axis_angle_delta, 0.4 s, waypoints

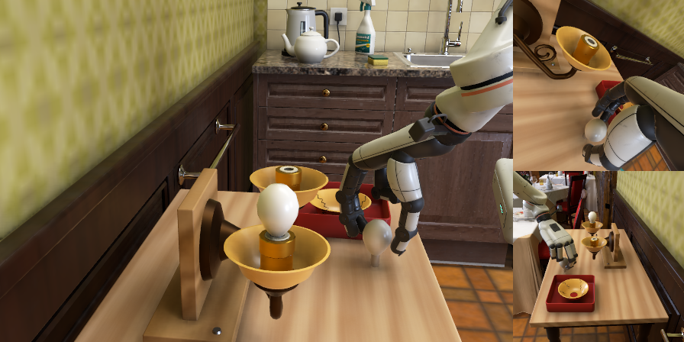R 390 361 59, 0 0 -100, 83 -55 0, 57, tips 21 27 177, 34 106 178, 9 105 178, -14 57 93, -30 55 84. Camera 332 1119 413, 30 -90 -33, -95 -32 1

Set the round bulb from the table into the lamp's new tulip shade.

position: 0.0 0.0 0.0; gripper: 4.4; thumb: 0.0 0.7 0.0; index: 0.0 -0.8 0.0; middle: 0.0 -0.8 0.0; ring: 0.0 0.0 0.0; little: 0.0 0.0 0.0
